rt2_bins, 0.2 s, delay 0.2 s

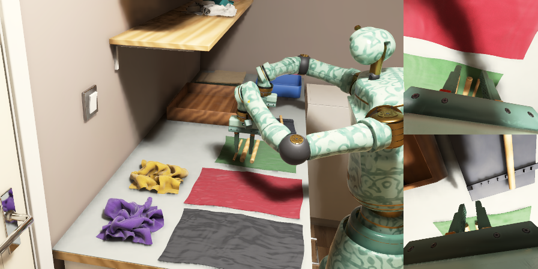R 520 -189 68, 1 1 -100, -100 2 -1, 21. L 563 154 80, 0 0 -100, 100 -5 0, 40. Base. Camera 466 1579 740, 16 -91 -39, -98 -19 3

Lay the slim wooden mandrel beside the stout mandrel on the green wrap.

0 109 109 127 128 128 133 200 128 128 128 128 128 128 162 128 128 128
